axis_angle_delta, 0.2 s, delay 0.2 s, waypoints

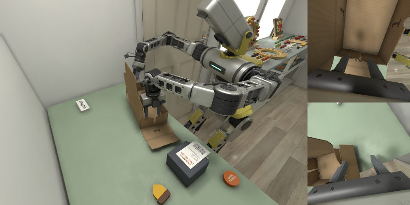R 481 -310 103, 40 24 -88, -1 -96 -27, 69. L 483 31 81, 1 0 -100, -100 3 -1, 54. Base. Camera 688 545 580, -30 -73 -61, -93 37 1

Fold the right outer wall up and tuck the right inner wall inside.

right position: 0.2 8.5 0.0; rotation: 0.89 -0.45 -0.13 9.4; gripper: 7.0
left position: -0.1 -0.1 -1.0; rotation: -0.26 0.87 -0.41 0.6; gripper: 5.5
base: 0.0 0.0 0.1
